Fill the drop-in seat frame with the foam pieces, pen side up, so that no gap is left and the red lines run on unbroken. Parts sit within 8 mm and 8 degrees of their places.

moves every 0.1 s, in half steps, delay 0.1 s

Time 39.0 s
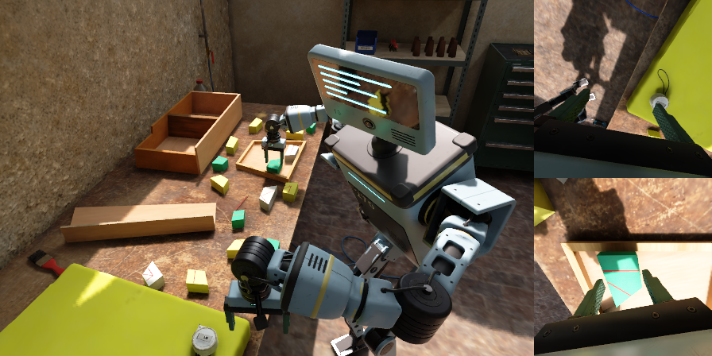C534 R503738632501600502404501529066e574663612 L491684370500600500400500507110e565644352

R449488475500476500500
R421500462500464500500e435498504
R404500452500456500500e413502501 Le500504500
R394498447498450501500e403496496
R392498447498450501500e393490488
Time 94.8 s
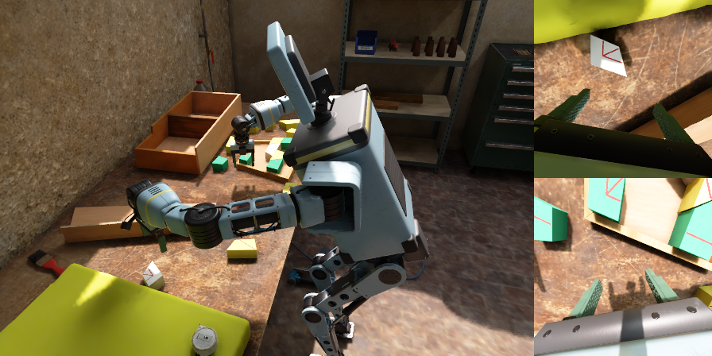C534 R466734614501600501599499512075e536660643 L395722480500600500428500569110e455661431

R504500372498456499500e446504471
R503500375498456499500e438504463
R504500374500456500500
R504500374500456500500
R504500372498456501500
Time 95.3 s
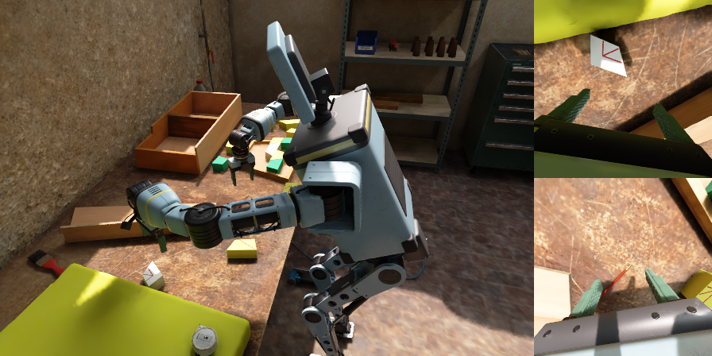C534 R467734579501600501586499551075e521661635 L395722480500600500428500569110e455661431

R503500375498456501500e430506434
R504500374500456500500e430504426
R504500372500456500500e431506417
R504502372500456500500e436508410
R504500374500456500500e442508404
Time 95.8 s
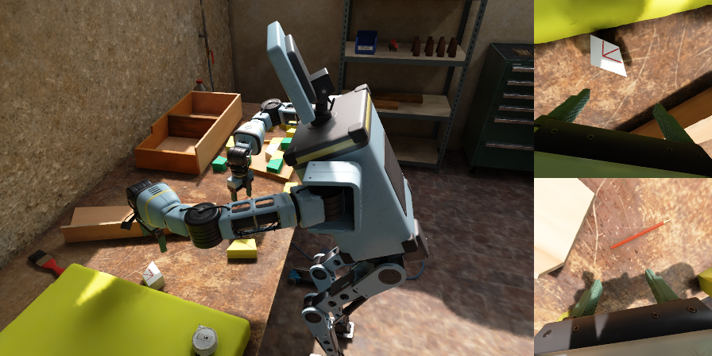C534 R468734545500600501558499581075e502663616 L395722480500600500428500569110e455661431

R504500374500456500500e449506400
R504500374498456499500e456506394
R504500372498454499500
R503500377498456501500
R504500387500460500500
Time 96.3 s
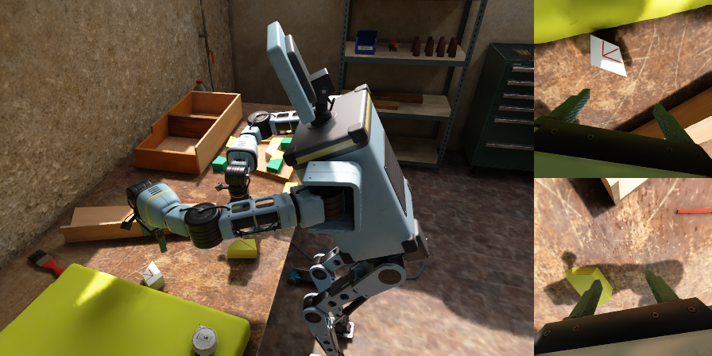C534 R469734511501600500520499598075e489665588 L395722480500600500428500569110e455661431

R503502406500468500500
R503506437499478502500
R502512468499488502500
R499510490
R499504498
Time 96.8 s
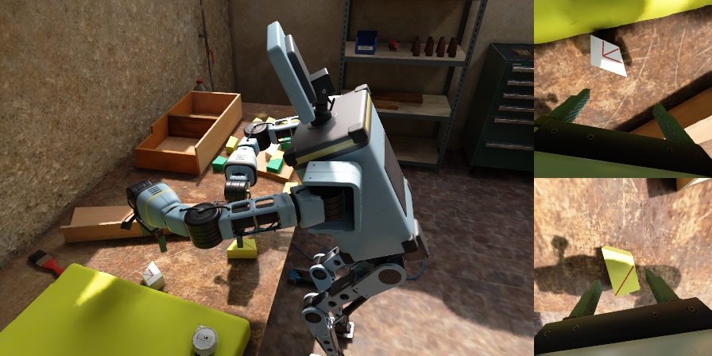C534 R470736493500600501498499600075e486667568 L395722480500600500428500569110e455661431

hold
R500500500
R500502500
R504512499
R508524500
R508530500
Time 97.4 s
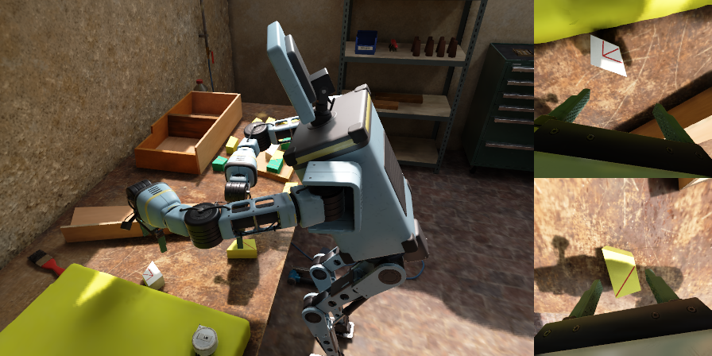C534 R470737493500600500498500600075e486668567 L395722480500600500428500569110e455661431

R506530500499502498500
R502524501
R500518500500500500500
R500510500
hold
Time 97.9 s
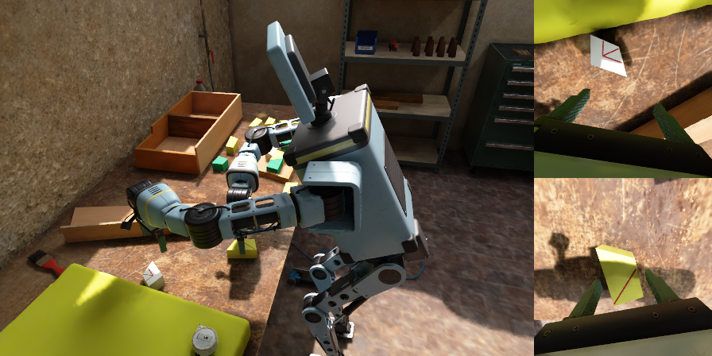C534 R472744493501600500499500600075e487672567 L395722480500600500428500569110e455661431

R500502500
R500502500500500500475
hold
hold
hold
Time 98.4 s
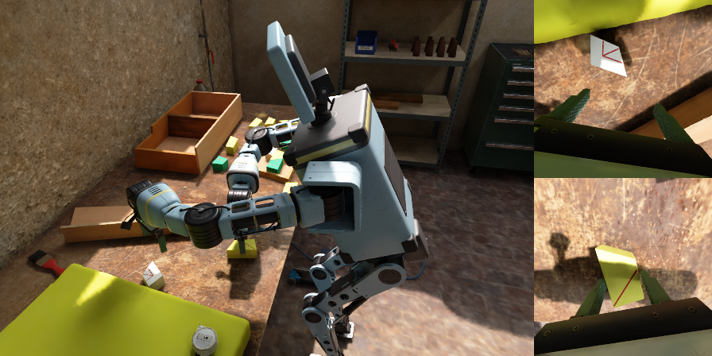C534 R472745493501600500499500600055e487672567 L395722480500600500428500569110e455661431

hold
hold
hold
R500484508500502500500
R502466520500506500500
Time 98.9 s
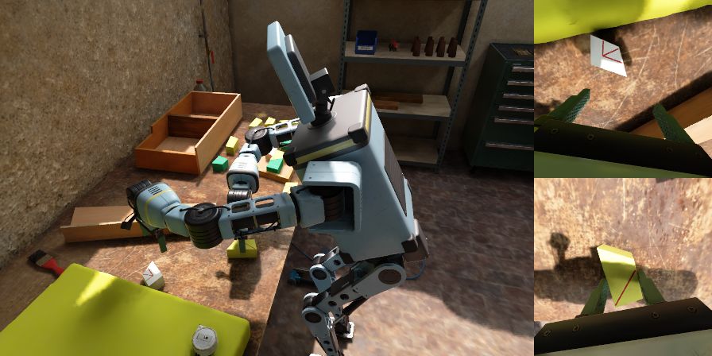C534 R472744493501600500499500600051e487672567 L395722480500600500428500569110e455661431

R501438549500514500500
R503420578500524500500
R506428604500532500500
R508450618500536500500e522466616
R508476626499540498500e533476619
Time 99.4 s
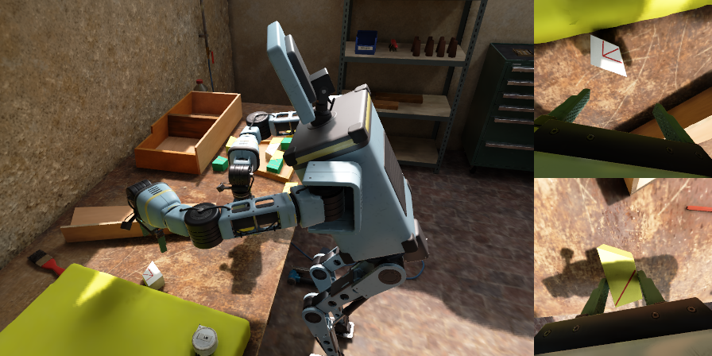C534 R473728512500600500519500598050e487664584 L395722480500600500428500569110e455661431

R508492625499540498500
R510500626501538498500
R508500625502538499500
R508502625500538500500
R510500624500538500500e578490593
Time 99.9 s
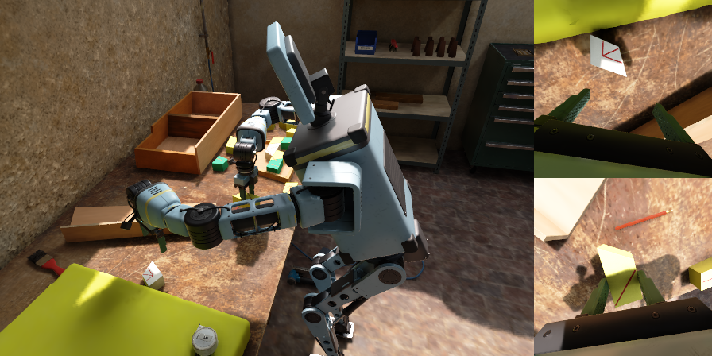C534 R475726545501600499552500585050e500660614 L395722480500600500428500569110e455662431

R510500624502538499500e581486583
R507500623502538499500e585488576
R508502625499538498500e589496567
R509500622499538498500e586494555
R510500624502538499500e583492545
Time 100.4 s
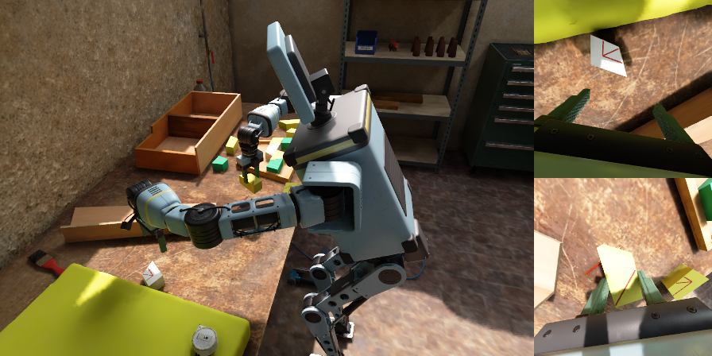C534 R477726579501600499579500561050e523658637 L395722480500600500428500569110e455661431

R508500625502538499500e582492540
R508502625500538500500e579496532
R507500623500538500500e573496525
R507500623502538499500e561494518
R509502622502538499500e554494514
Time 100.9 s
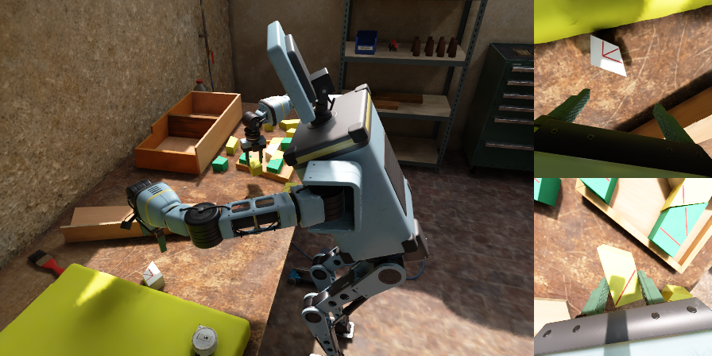C534 R480726612501600499596499530050e545657647 L395722480500600500428500569110e455661431

R507500623500538500500
R508498625500538500500
R508500625502538499500
R509500622502538501500
R507500608502534501500
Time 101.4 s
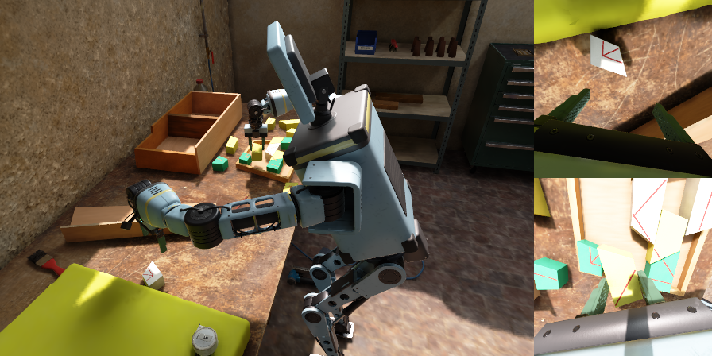C534 R482727646501600499600499494050e557656649 L395722480500600500428500569110e455661431

R505500592500528500500
R502500560500518500500
R502500531502510499500
R501500510
hold
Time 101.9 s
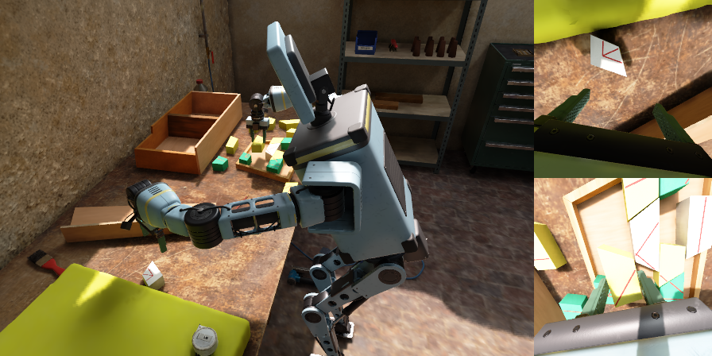C534 R483727663501600500597499475050e557656649 L395722480500600500428500569110e455661431

hold
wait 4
R500508500500502500500
R502518499
R502526499
R501530502500502500500e494502500
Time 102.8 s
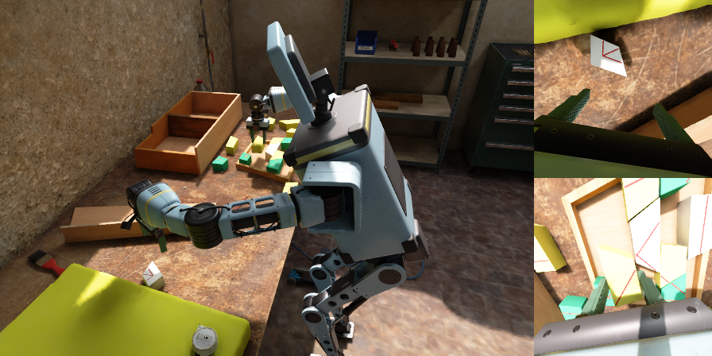C534 R483728663501600500597499475050e557657649 L395722480500600500428500569110e455661431

R500534500500506500500e489502499
R502534499500510500500
R502532499500508500500
R502530499
R500520500
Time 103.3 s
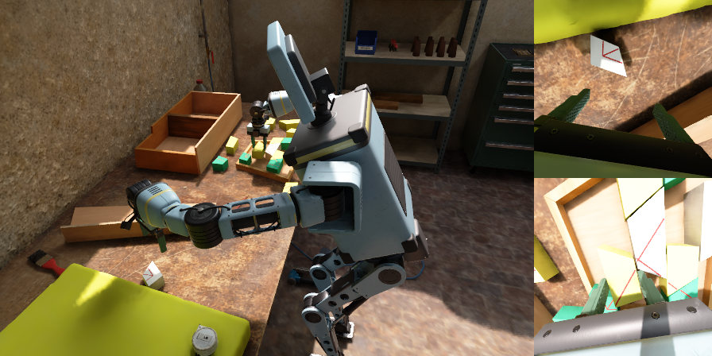C534 R484737663501600500595499470050e555658649 L395722480500600500428500569110e455661431

R500514500
R500510500
R500508500500500500511
R500506500
hold
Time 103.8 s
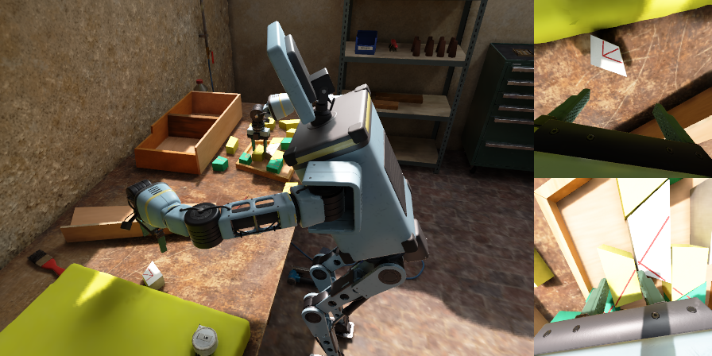C534 R484741663501600500595499470050e555660649 L395722480500600500428500569110e455661431

hold
R500502500
hold
hold
hold
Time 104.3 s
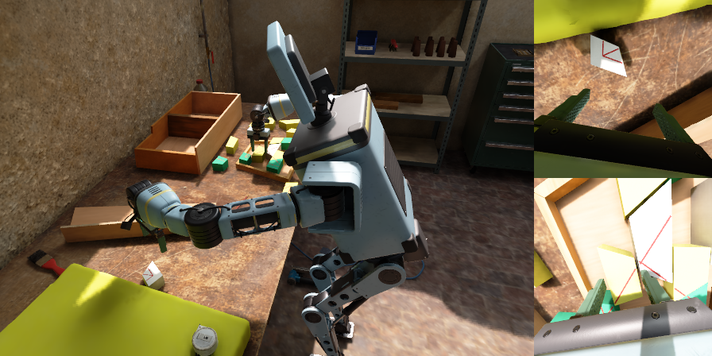C534 R484741663502600500595498470061e554660649 L395722480500600500428500569110e455661431

R500486500 L499500496500508500460
R500468500 L498500492500518500460
R504440499 L500500484500540500463
R508424498 L499500475500562500500
R506434498 L497502468500580500500
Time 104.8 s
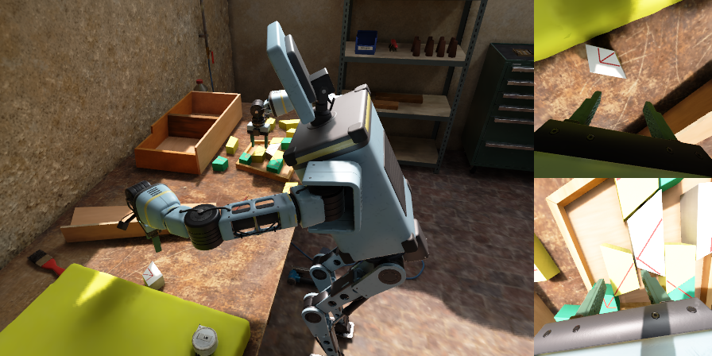C534 R484732663501600500595499469061e557658649 L395722477500600500444500583066e455661430

R502458499 L496506464499588498500
R500482500 L496516464499590498500e505504480
L496526464500590500500e503504481
L497532466500592500500e505510482
L496536464500590500500e506514484
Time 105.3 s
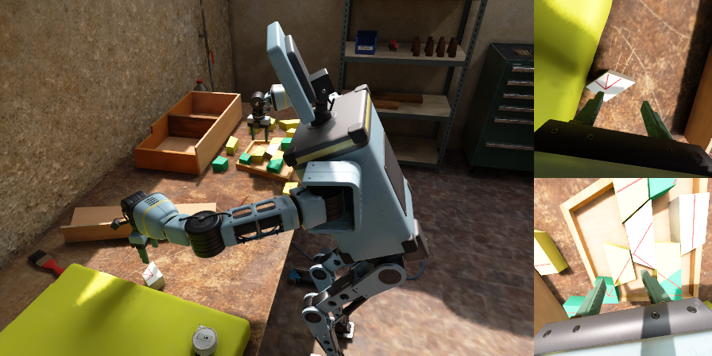C534 R485724663501600500595499469061e559656650 L394726469500600501514499599065e456662424

L497536466500584500500e506514486
L498530469500574500500e505512488
R500500500 L498522480500552500500
L499512490500528500500
L499504496500512500500
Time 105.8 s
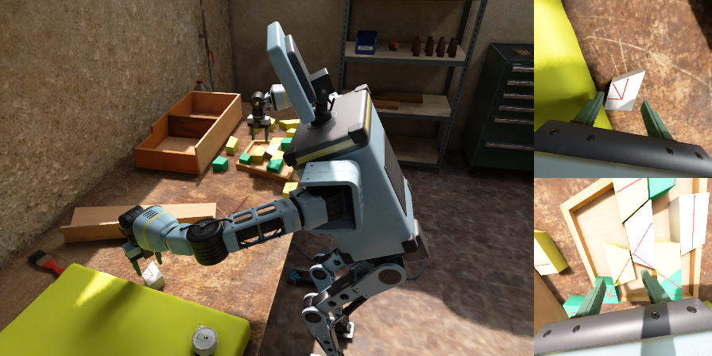C534 R485724663501600500595499469061e559655650 L393734461500600501574499567065e458666420

hold
hold
hold
L501512502498500501500
L501526502
L501536502
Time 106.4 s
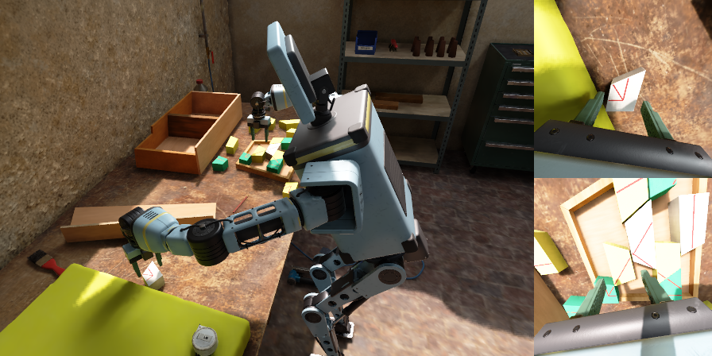C534 R485724663501600500595499469061e559655650 L393735460500600501578500563065e458666421

L500536500
L500530500
L500522500
L500512500
L500506500
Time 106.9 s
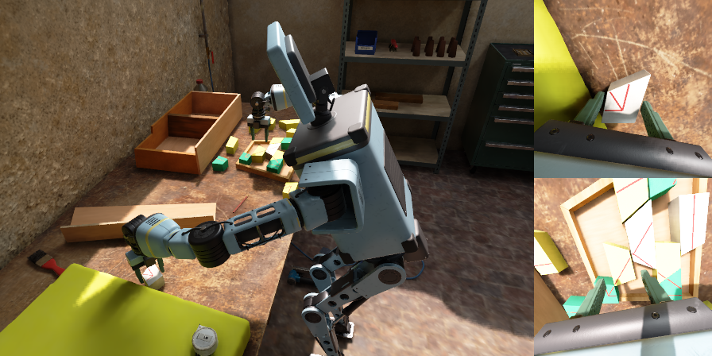C534 R485724663501600500595499469061e559655650 L393744460500600500578500563065e458671423

hold
hold
L500500500500500500477
hold
hold
hold
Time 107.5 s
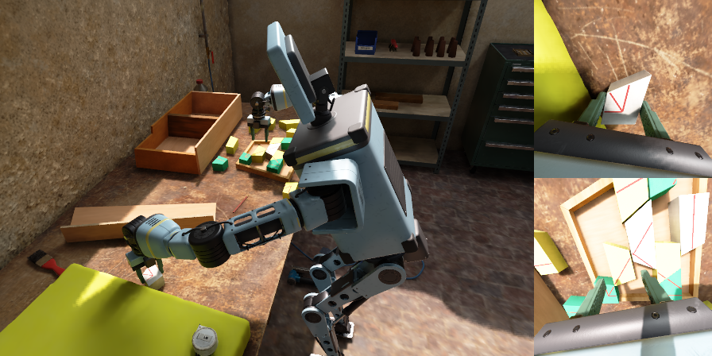C534 R485724663501600500595499469061e559655650 L393744460500600500578500563056e458671423

hold
hold
hold
hold
hold
hold
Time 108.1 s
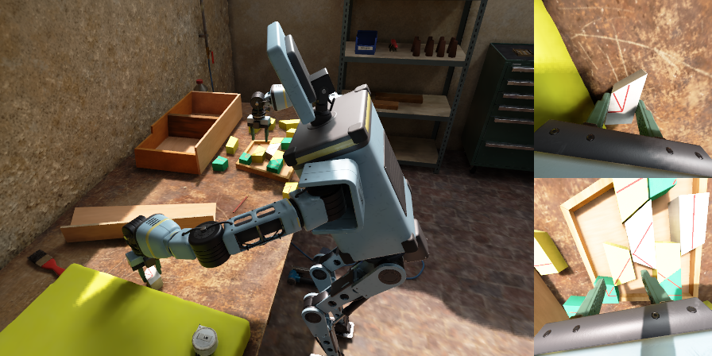C534 R485724663501600500595499469061e559655650 L393744460500600500578500563043e458671423

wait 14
R498500492 L502484501500494500500
R494500479500498500500 L504464501500482500500
R486500450500494500500 L506432500500456500500e500464477
R480500420500492500500 L510410499500432500500e500452471
R473500395500490500500e474496497 L515398500500418500500e502452470
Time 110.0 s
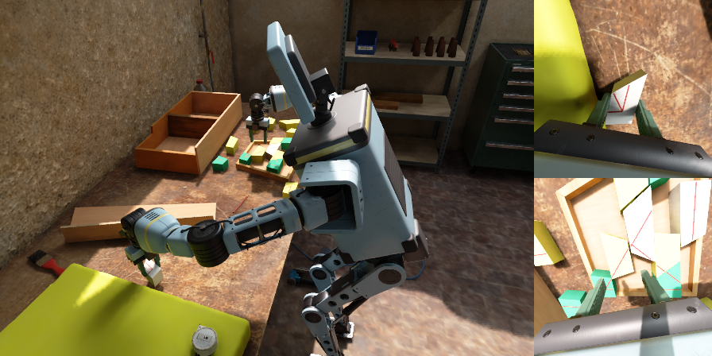C534 R483724655501600500596499472061e558656650 L394734460500600500561500579043e458667420

R469500382500488500500e463496494 L516404500500410500500e503458474
R466498377500488500500e454500490 L516422498500406500500e504466478
R468500376498488501500e445504488 L513448496502404499500e505478482
R468500376498488501500e437502484 L504476493502404499500e504490491
R468500376500488500500 L495494489500406500500
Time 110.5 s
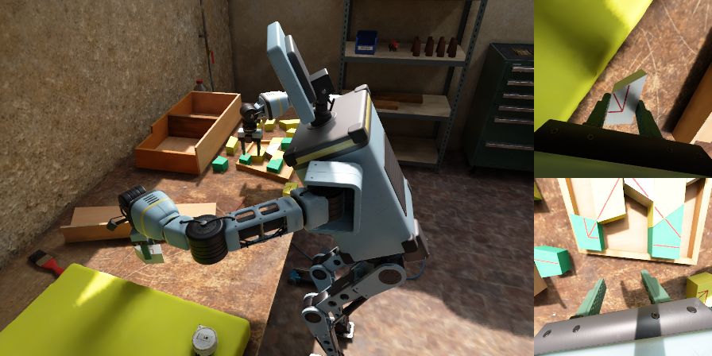C534 R475724627501600500598499481061e548655648 L398714460500600500491500600043e459657413

R468500376500488500500 L489500489500406500500
R468500378498488501500 L485502492500408500500
R471500388498488501500 L486500494500412500500
R476500405500490500500e432500463 L488500495500420500500e498496507
R483500438500494500500 L491500496501446502500
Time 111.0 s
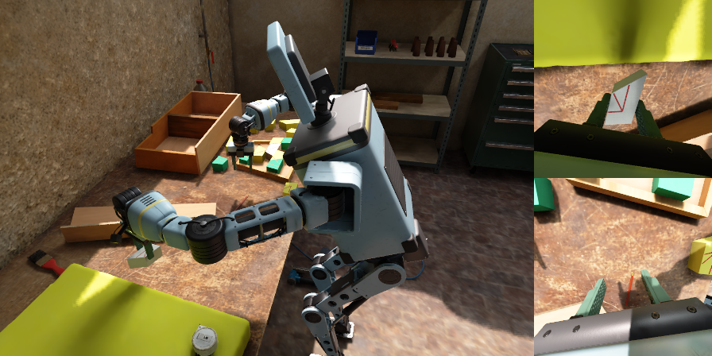C534 R466724592501600500600499493061e528657640 L395714457501600501415500552043e459658414

R491500469 L495500497501470502500
R497500490 L499500498500488500500
hold
R500500500500498500500 L500500500500500500500
R500500500
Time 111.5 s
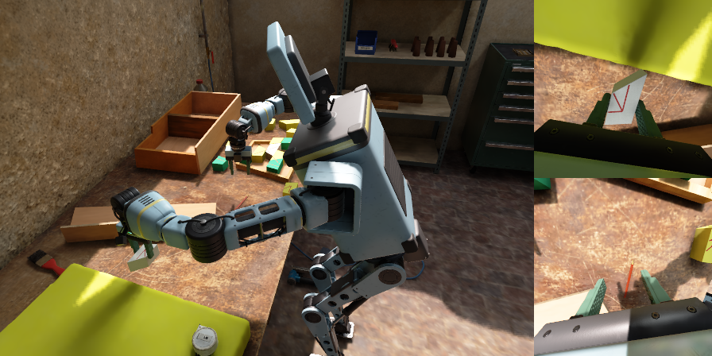C534 R464724585501600500600499495061e522657636 L394714457500600501406500534043e459657415

hold
hold
B495499500
B487497500
B478495500
B469493500
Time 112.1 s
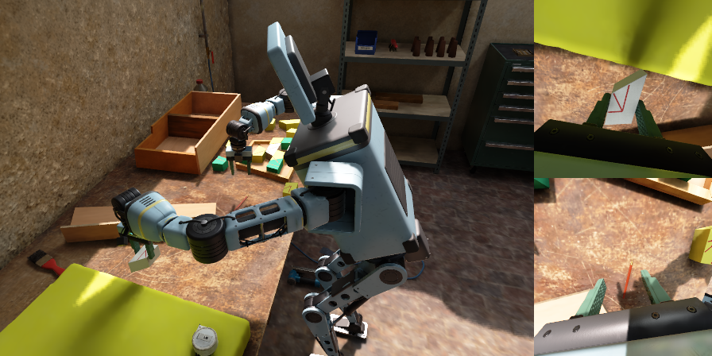C534 R466725585501600500600499496061e524657636 L396714457500600501406500534043e461657415

B460491500
B453489500
B447488500
B441486500
B437485500
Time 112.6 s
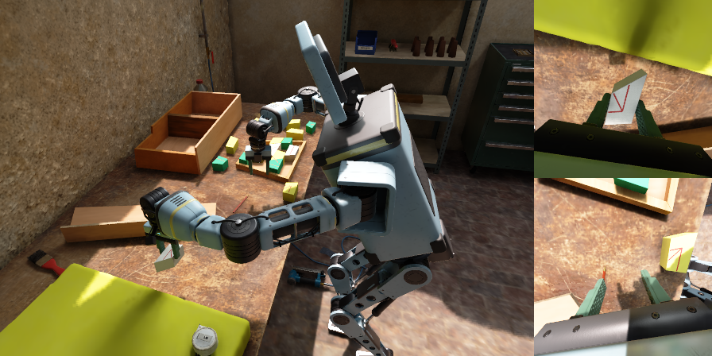C534 R486724585501600500600499496061e546657635 L416714456500600501406500534043e484657414

B434485500
B433485500
B432484500
B433484500
B435485500
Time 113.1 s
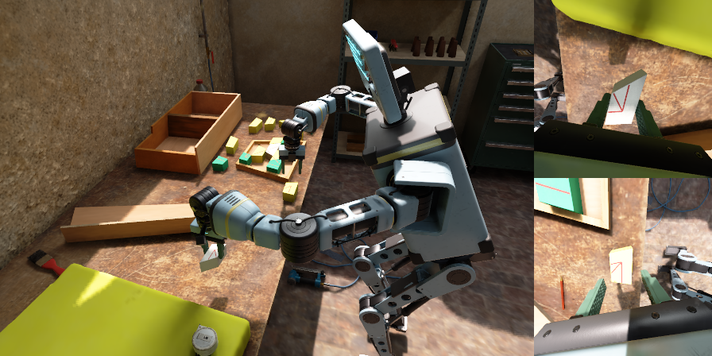C534 R526724584501600500600499496061e583657634 L455714455500600501406500534043e520657413

B438486500
B442487500
B447488500
B455489500
B462491500
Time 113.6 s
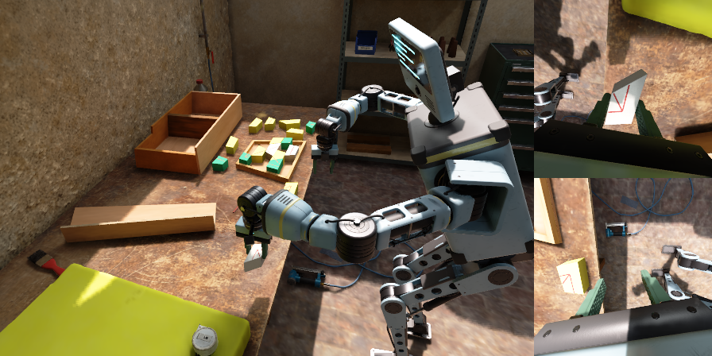C534 R559724583500600500600500496061e616657633 L489713454500600501406500534043e554657412

B470493500
B479495500
B488497500
hold
hold
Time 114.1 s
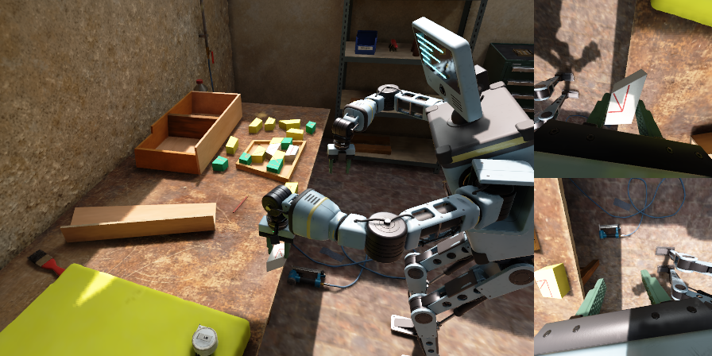C534 R574724582500600500600500496061e631657633 L504713454500600501406499534043e569657412

B502498500
B502495500
B502493500
B502492500
B503491500
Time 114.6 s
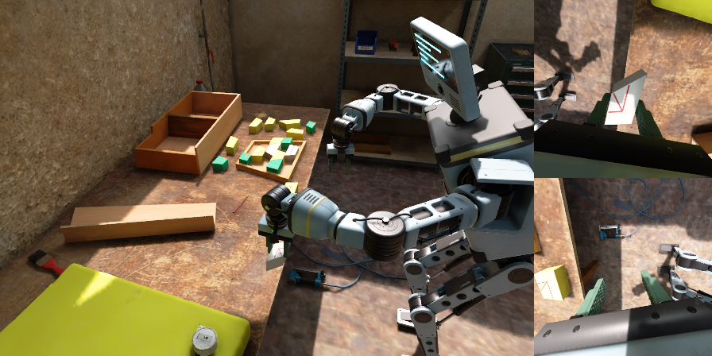C534 R574724584501600500600499496061e631657635 L503714455500600501406500534043e568657413

B504489500
B505487500
B505486500
B506484500
B507482500
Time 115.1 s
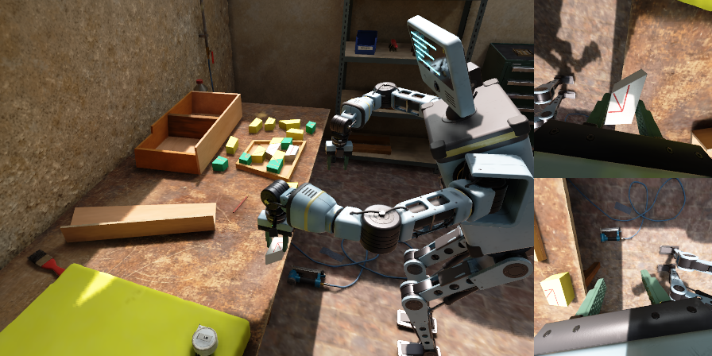C534 R573724590501600500600499496061e630657641 L503714461500600501406500534043e568657420

B507481500
B507480500
B508479500
B509477501
B510475501
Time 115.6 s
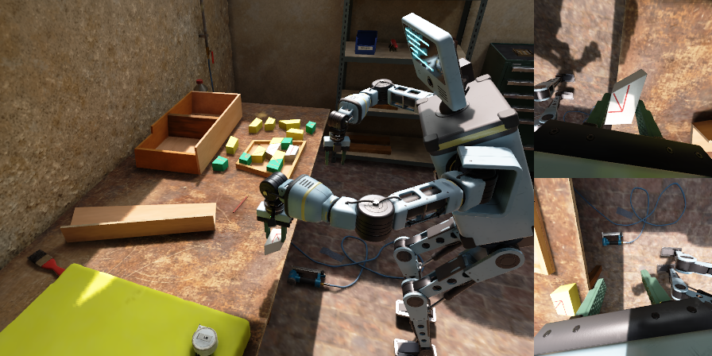C534 R572724601501600500600499496061e629657652 L502714472500600501406500534043e567657431

B510474500
B510473500
B511472500
B511471500
B511469500
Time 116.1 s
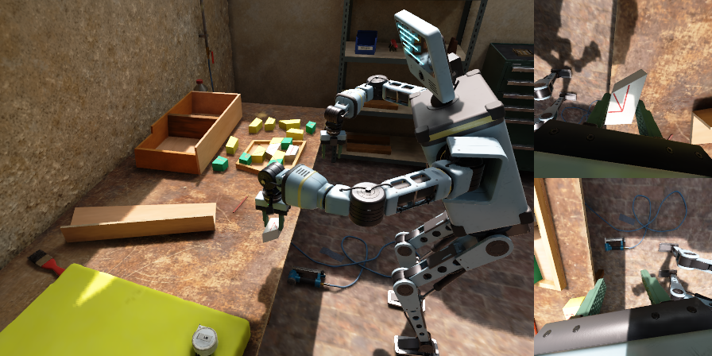C534 R570724615501600500600499496061e627657667 L500714486500600501406500533043e565657446

B512468500
B513467500
B513466500
B513465500
B513464500
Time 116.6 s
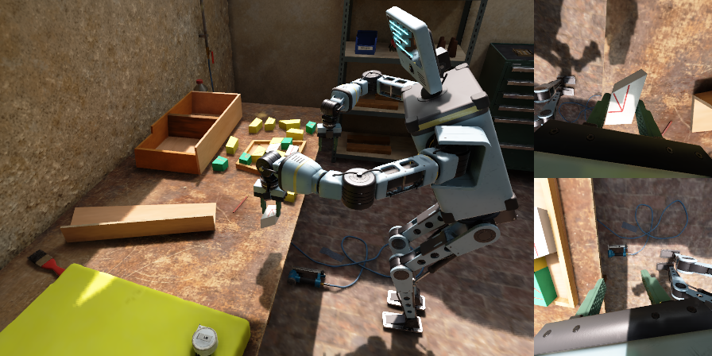C534 R568724633501600500600499496061e625657686 L498714505500600501406500533043e563657464

B514464500
B514463500
B515462500
B515461501
B515460501
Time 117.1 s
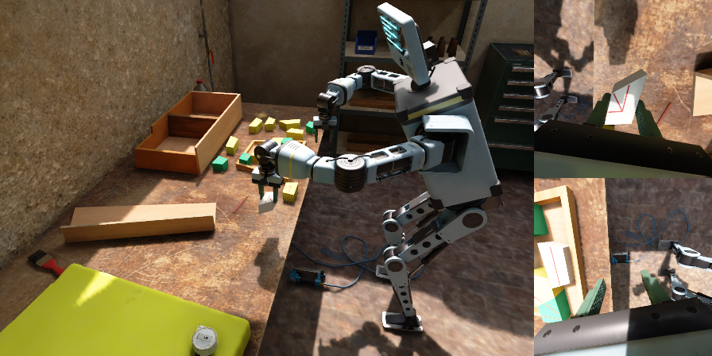C534 R566724654501600500600499496061e623657707 L496714525500600501406500533043e561657485

B515460500
B515460500
B515460500
B516459500
B516458500
